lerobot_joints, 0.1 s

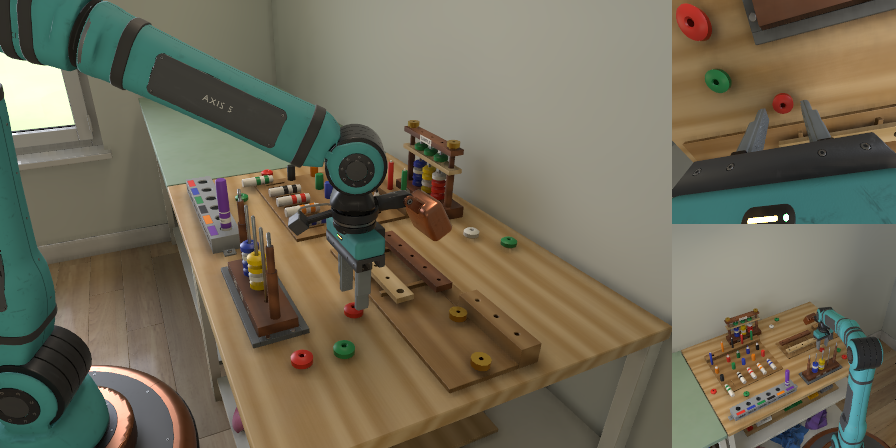R joints 33 0 117 0 63 -24, 522 -303 803, 0 1 -100, 17 99 0, 46. Base. Camera 134 -838 1258, 49 74 -45, 83 -56 -1
{"j1.pos": 33.4, "j2.pos": -0.5, "j3.pos": 117.3, "j4.pos": 0.2, "j5.pos": 63.4, "j6.pos": -23.6, "grip.pos": 42, "forward.pos": 0.0, "left.pos": 0.0, "turn_left.pos": 0.0}

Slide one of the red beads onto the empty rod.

{"j1.pos": 33.4, "j2.pos": 0.3, "j3.pos": 118.5, "j4.pos": 0.2, "j5.pos": 61.4, "j6.pos": -23.6, "grip.pos": 42, "forward.pos": -0.1, "left.pos": 0.2, "turn_left.pos": 0.0}
